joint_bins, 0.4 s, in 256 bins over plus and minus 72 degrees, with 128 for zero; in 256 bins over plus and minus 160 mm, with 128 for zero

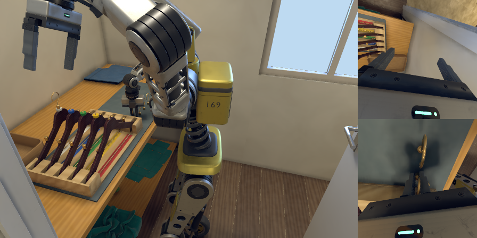R joints 67 73 -102 117 67 -64 -48, 324 -315 416, 0 0 -100, -99 -14 0, 12. L joints 4 142 39 100 129 -110 21, 302 305 957, 19 35 -92, 12 92 37, 110. Torso joints 468. Base. Camera -26 798 1166, 8 -83 -56, -99 -10 0

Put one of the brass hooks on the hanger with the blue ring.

146 117 137 131 146 106 126 0 128 128 128 128 128 128 128 255 128 128 128 128
